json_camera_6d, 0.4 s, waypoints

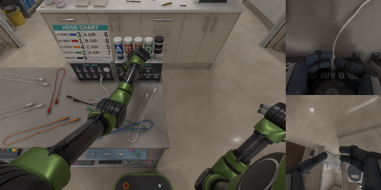R 584 74 626, 32 -8 94, -91 -30 28, 26, tips 0 -22 130, 12 21 131, -12 21 131. L -81 -99 908, 1 50 86, -100 -6 5, 5, tips 0 10 126, 12 -11 130, -12 -12 130. Base. Head 0 54. Camera 1565, 0 -58 -82
{"right": {"position": [0.584, 0.074, 0.626], "rotation": [-0.262, 0.949, 0.174, -0.909, -0.304, 0.285], "gripper": 0.026, "thumb": [0.000, -0.022, 0.130], "index": [0.012, 0.021, 0.131], "middle": [-0.012, 0.021, 0.131]}, "left": {"position": [-0.081, -0.099, 0.908], "rotation": [-0.072, 0.862, -0.501, -0.997, -0.057, 0.045], "gripper": 0.005, "thumb": [0.000, 0.010, 0.126], "index": [0.012, -0.011, 0.130], "middle": [-0.012, -0.012, 0.130]}, "base": [0.000, 0.000, 0.000], "head": [-0.002, 0.950]}

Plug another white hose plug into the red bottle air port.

{"right": {"position": [0.584, 0.075, 0.626], "rotation": [-0.262, 0.949, 0.174, -0.909, -0.304, 0.285], "gripper": 0.026, "thumb": [0.000, -0.022, 0.129], "index": [0.012, 0.022, 0.131], "middle": [-0.012, 0.022, 0.131]}, "left": {"position": [-0.081, -0.104, 0.903], "rotation": [-0.072, 0.862, -0.502, -0.997, -0.057, 0.045], "gripper": 0.022, "thumb": [0.000, 0.022, 0.129], "index": [0.012, -0.021, 0.131], "middle": [-0.012, -0.021, 0.131]}, "base": [-0.001, 0.000, 0.000], "head": [0.001, 0.950]}
